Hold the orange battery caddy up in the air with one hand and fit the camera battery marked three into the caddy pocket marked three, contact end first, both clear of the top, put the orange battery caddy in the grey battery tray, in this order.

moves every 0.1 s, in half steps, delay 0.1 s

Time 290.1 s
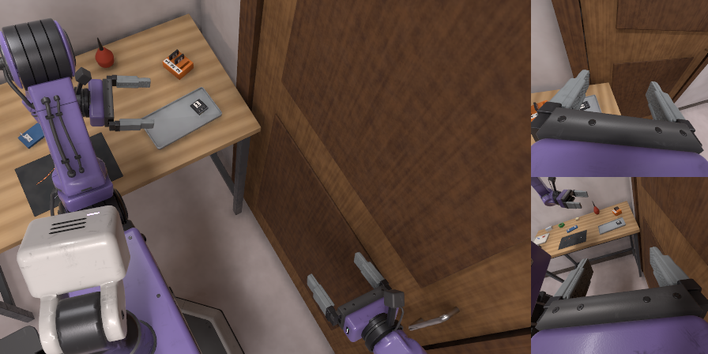C566 R554722300458539582590507542094e565706172 L459740398597520516515508401094e432653364

hold
L499510515498496502500e513506511
L500524537495488505500e531518528
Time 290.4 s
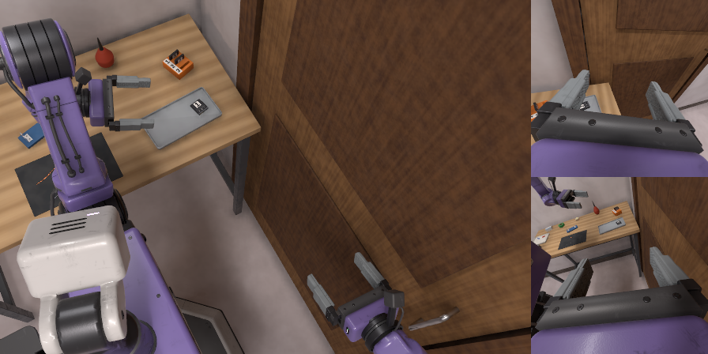C566 R554722300459539582590507542094e565706172 L459740398597520516515508401094e432653364

L498544566492480510500e552532548
L500560590489472515500e564542555
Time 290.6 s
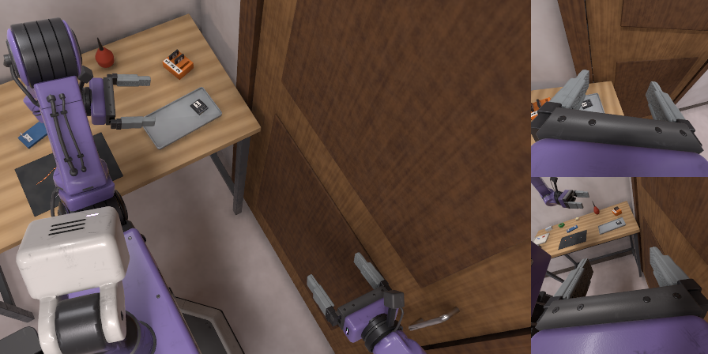C566 R554722300459539582590507542094e565706172 L459743401596522520519506402094e434655365

L499570605486468518500e557546553
R500500500 L498576609486464520500e543544544
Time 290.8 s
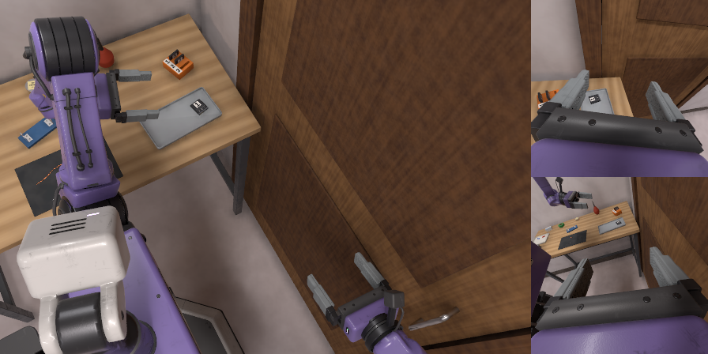C566 R554722300459539582590507542094e565706172 L459748410592527527527504404094e439658370

L496576610486464520500e531542536
L494574610486462520500
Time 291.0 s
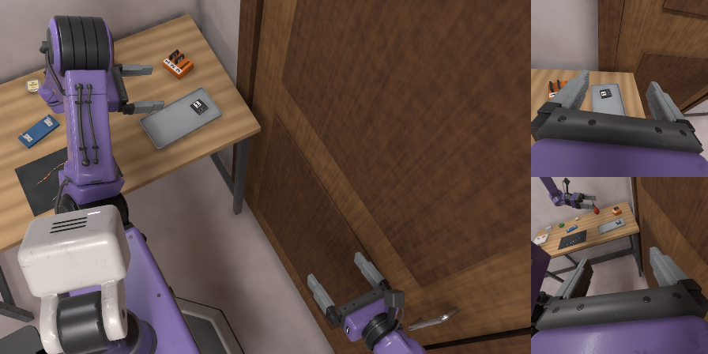C566 R554722300459539582590507542094e565706172 L459755419588534534536501407094e443662375

L494574610486462520500
L494574610486462520500
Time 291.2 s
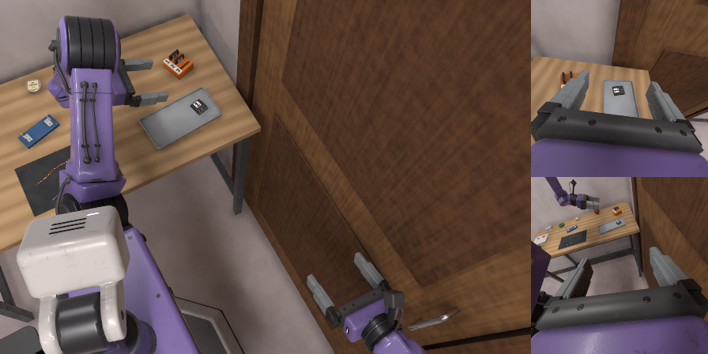C566 R554722300459539582590507542094e565706172 L459761429582540542546499411094e445666378

L494576610486464520500
L494574610486464520500
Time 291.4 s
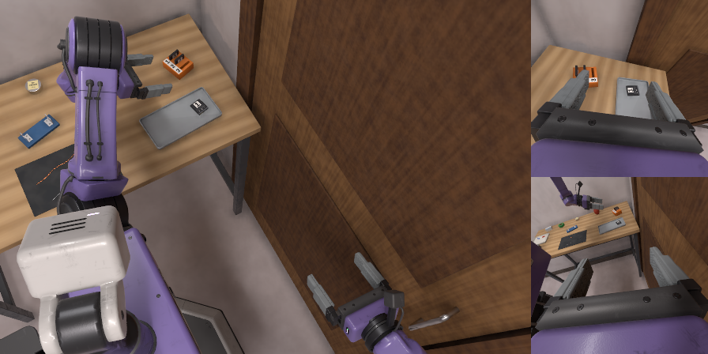C566 R554722300459539582590507542094e565706172 L458768439574546548555499417094e447670380

L492570602486466520500
L493562590487468517500e533546521
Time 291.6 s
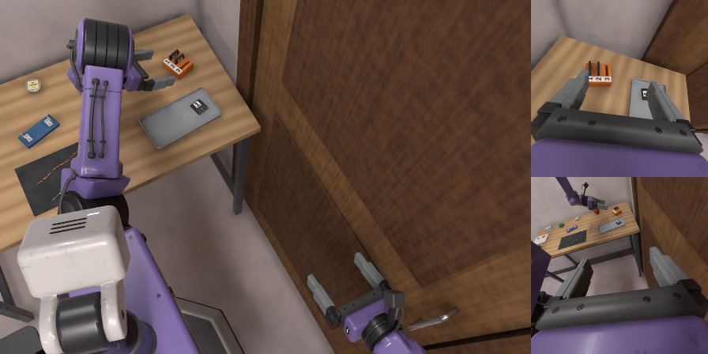C566 R554722300459539582590507542094e565706172 L458775448566552553563498423094e449674383

L493550571491474514500e532540515
L496538554494480512500
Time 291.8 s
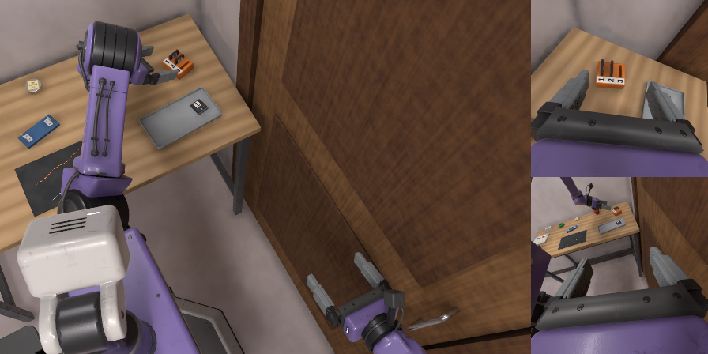C566 R554722300459539582590507542094e565706172 L457780456559557557570498429094e451678385

L498524535495486507500
hold
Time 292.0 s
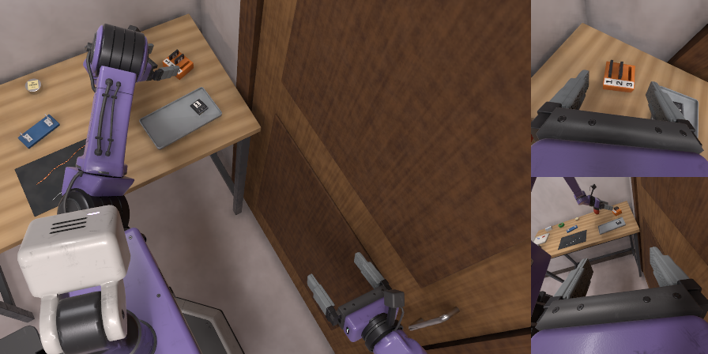C566 R554722300459539582590507542094e565706172 L457783461554560559574500433094e454682386

L499502506
hold
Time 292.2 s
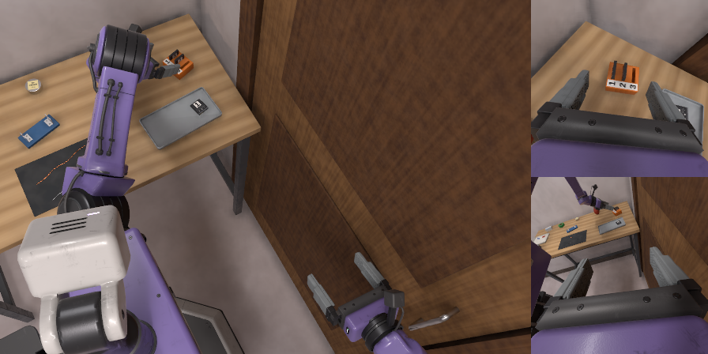C566 R554722300459539582590507542094e565706172 L457784462552561560576499434094e454683387

hold
L500502500
L506514499
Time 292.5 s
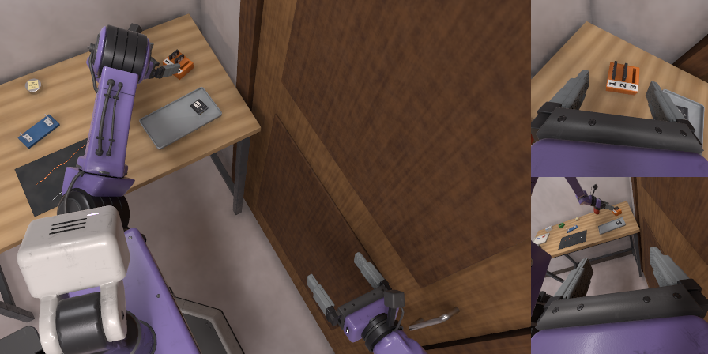C566 R554722300458539582590507542094e565706172 L457784462552561560576500435094e455683387

L512532499500500502500
L521550501500502502500
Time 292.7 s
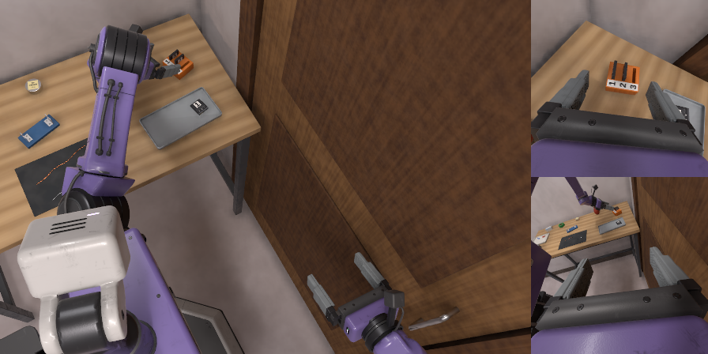C566 R554722300458539582590507542094e565706172 L457785462552561560576500435094e455683387

L524560505
L525554511e503544514
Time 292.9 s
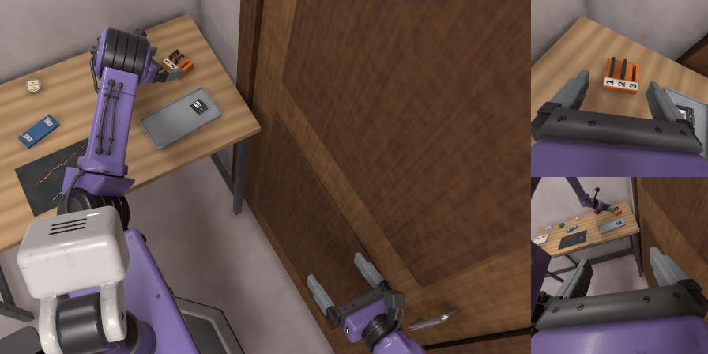C566 R554722300459539582590507542094e565706172 L459790462552561560575500434094e454686388

L522540518
L518526516
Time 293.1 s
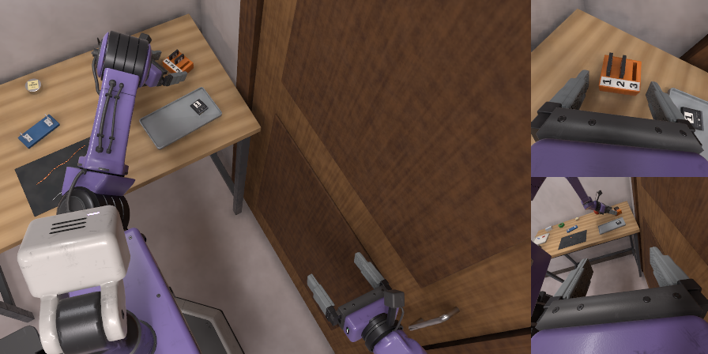C566 R554722300459539582590507542094e565706172 L461795463552561559575500434094e454690389

L513516513
L508508506
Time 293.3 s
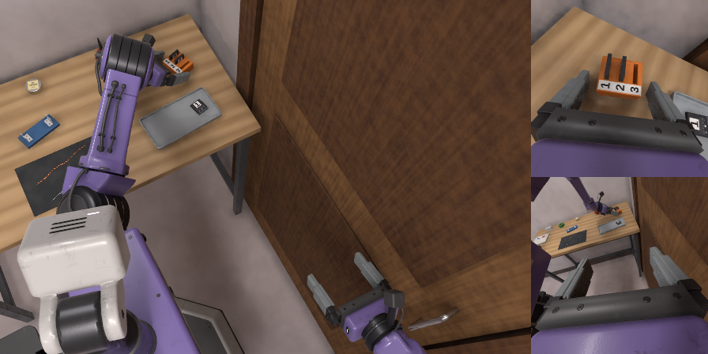C566 R554722300459539582590507542094e565706172 L463797465552561559575500434094e455693390

hold
hold
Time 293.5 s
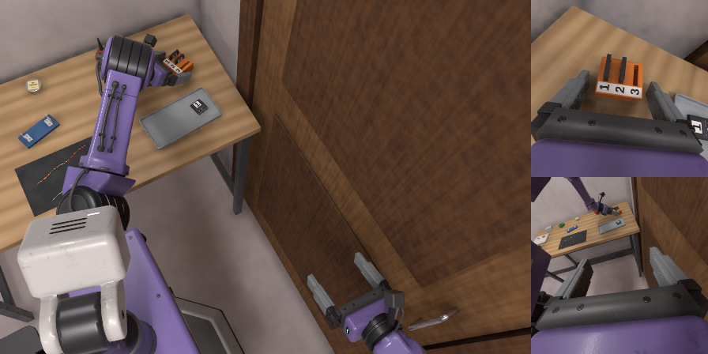C566 R554722300459539582590507542094e565706172 L464798466552561559575500434094e455694390

L500500500
hold
L500500500500500500460
L500500500500500500460
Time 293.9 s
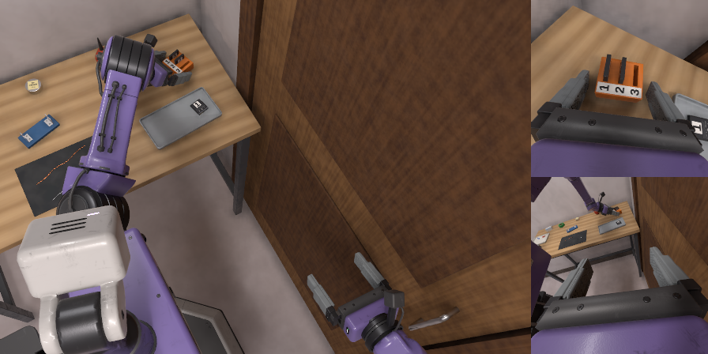C566 R554722300458539582590507542094e565706172 L464798466552561559575501434094e455694390

L500500500500500500460
L500500500500500500460
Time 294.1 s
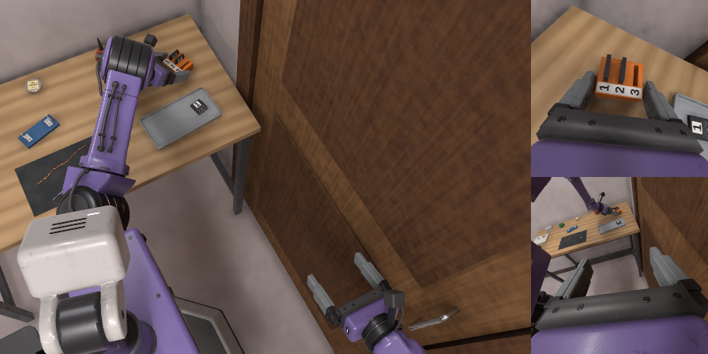C566 R554722300458539582590507542094e565706172 L464798466552561559575500434068e455694390

L500500500500500500490
L500500500500500500490
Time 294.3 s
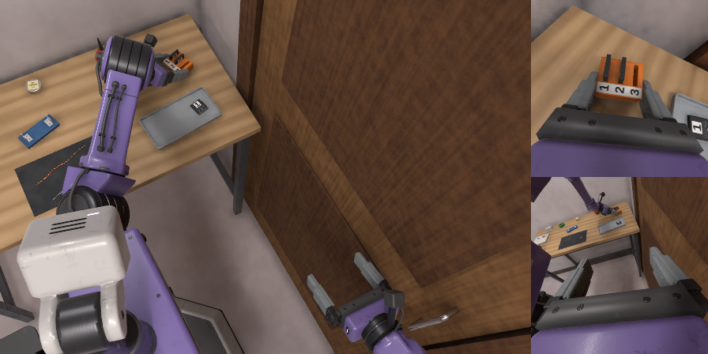C566 R554722300458539582590507542094e565706172 L464798466552561559575500434068e455694390

L500500500500500500490
hold
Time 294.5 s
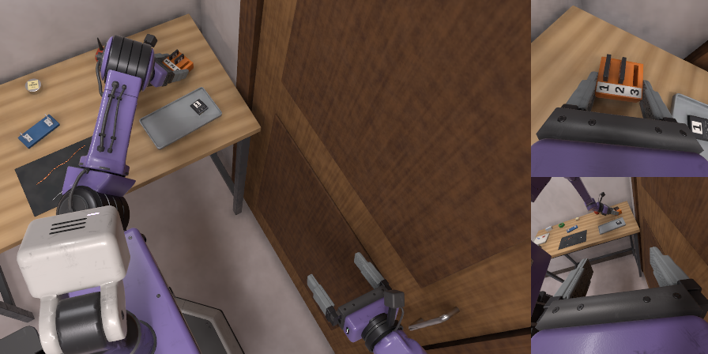C566 R554722300458539582590507542094e565706172 L464798466552561559575500434068e455694390

hold
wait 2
R491508514500496498460 L500478500500508500500
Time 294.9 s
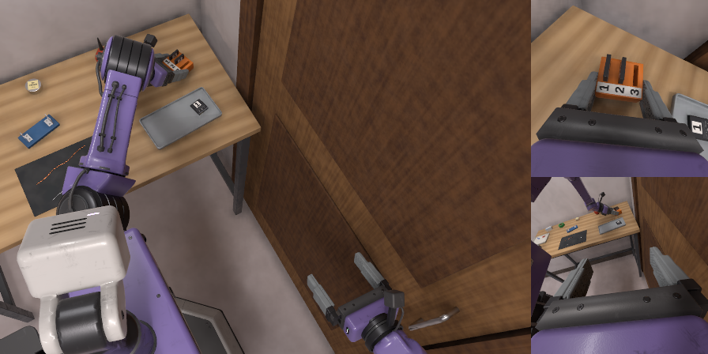C566 R554722300458539582590507542094e565706172 L464798466552561559575500434068e455694390

R482516529497492497460 L503454495500516500500
R471526545494486493460 L511428483500530500500e503456487
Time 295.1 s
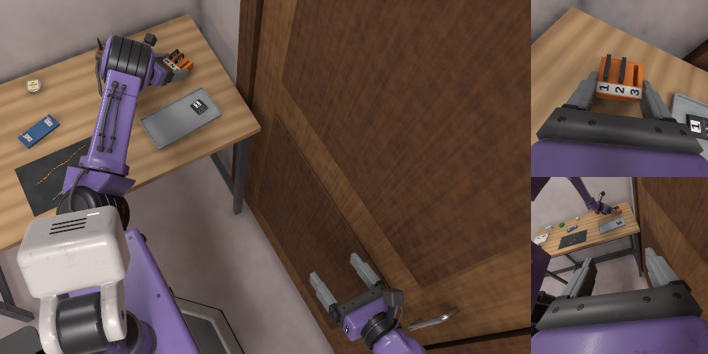C566 R554723302458539582590506544065e565706173 L464796466553561558573500432068e455694390

R465530555494484491460 L519418465500538500500e506446482
R462534560494482491471 L532430433500544500500e512444479
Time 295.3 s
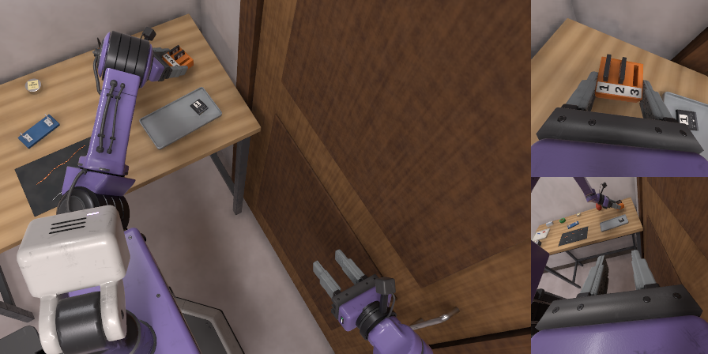C566 R551725306455542579588505547026e568706177 L465790464558562553567501426068e455690389

R461534562494480491500 L544448404500546500500e513446477
R459536563494480491500 L551470382500548498500e517454476
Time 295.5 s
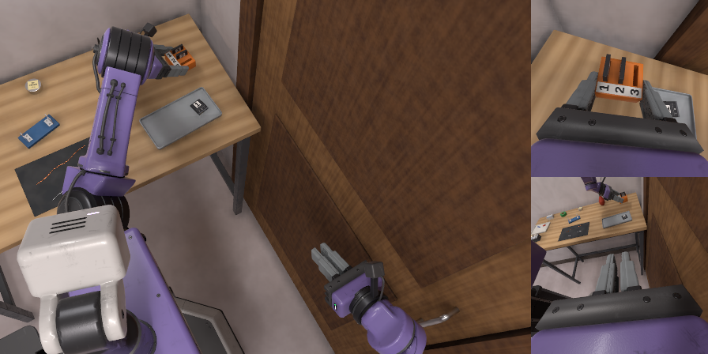C566 R547728311452545575585504552011e571705184 L468783458564562545557501418068e456685387

R459536565494480491500 L555482373500546498500e521460477
R459536565494482491500 L558490368500544498500e525464476
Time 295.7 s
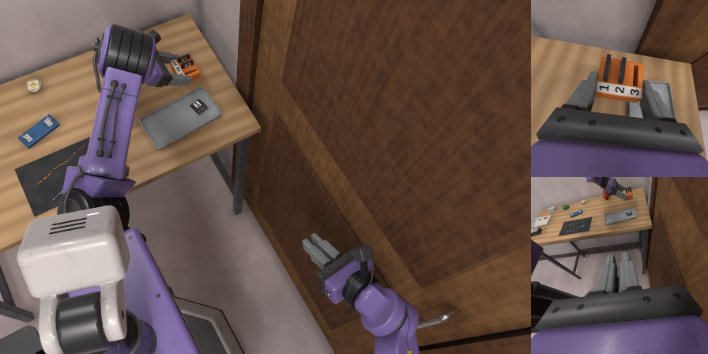C566 R544732317448547571582503558011e574704192 L472781448570562536545501411068e457680385

R461536564494482491500 L558494366500544498500e529466475
R461536562494482491500 L558494364500544498500e531468473
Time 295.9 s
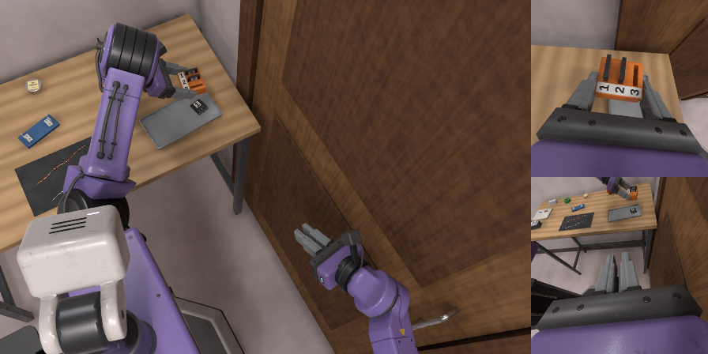C566 R540735323445550567578502562011e576704200 L477780436574561527533501406068e460677383

R461536562493480489500 L557494362500544498500e533472472
R461536562493480489500 L557494362498544500500e536474469
